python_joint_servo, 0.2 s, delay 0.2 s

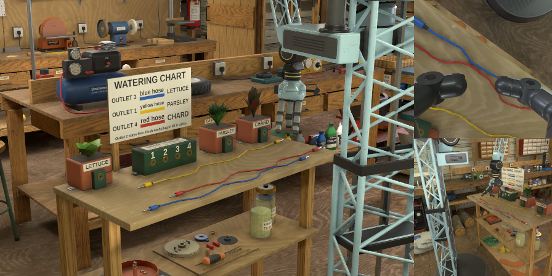R joints -11 58 -4 140 -14 -17 -120, 400 44 171, -2 2 -100, -79 62 3, 30, tips 0 -30 157, 30 125 157, 0 23 160, -30 125 157. Torso joints 891. Base. Camera -1471 1230 735, 88 -40 -27, -41 -91 0
arm.servo_j([-0.185, 1.012, -0.064, 2.440, -0.250, -0.300, -2.086])
arm.gripper.move(0.030)
arm.move_thumb(0.000, -0.030, 0.157)
arm.move_index(0.030, 0.125, 0.157)
arm.move_middle(0.000, 0.023, 0.160)
arm.move_ring(-0.030, 0.125, 0.157)
torso.move(0.891)
base.move(0.000, 0.000, 0.000)

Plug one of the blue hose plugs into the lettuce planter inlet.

arm.servo_j([-0.440, 1.058, -0.022, 2.441, -0.127, -0.350, -2.094])
arm.gripper.move(0.023)
arm.move_thumb(0.000, -0.027, 0.158)
arm.move_index(0.030, 0.124, 0.156)
arm.move_middle(0.000, 0.022, 0.160)
arm.move_ring(-0.030, 0.124, 0.156)
